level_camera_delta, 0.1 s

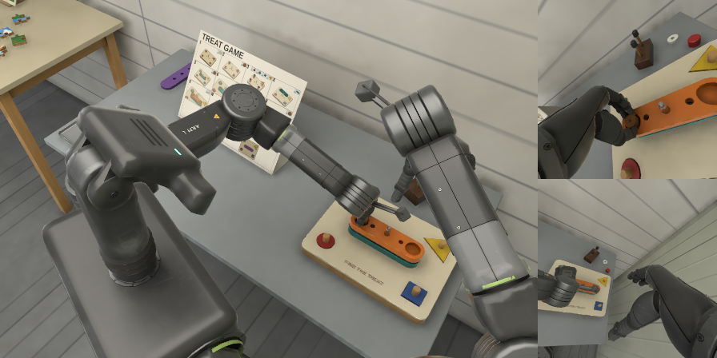R 260 552 473, 0 100 0, 81 0 58, 96, tips 15 -12 123, 21 106 124, 4 106 125, -13 107 122, -28 104 102. L 250 914 659, 0 100 0, -44 0 -90, 22, tips 15 -28 125, 23 -65 126, 7 -65 125, -10 -41 61, -21 -40 55. Base. Camera 1010, 1 76 65, 100 -1 0

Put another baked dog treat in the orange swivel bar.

R500500500t500500500 L500500499500500500485t500496499i500502500m500502500r500500500l500500500 B500500500
